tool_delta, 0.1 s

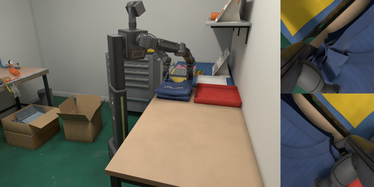R 426 624 1826, -23 61 -76, 18 80 58, 45, tips 12 11 104, 18 67 105, 3 70 106, -11 67 102, -23 68 92. L 234 624 1885, -23 61 -76, -17 -79 -59, 45, tips 13 -12 104, 18 -67 105, 3 -70 106, -11 -67 102, -23 -69 92. Base. Camera 1496, -1 37 93, 100 2 0

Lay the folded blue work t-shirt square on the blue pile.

R500501496500500500503t500500500i500500500m500506500r500500500l500500500 L500499495500500500503t500500500i500500500m500496500r500500500l500500500 B500500500
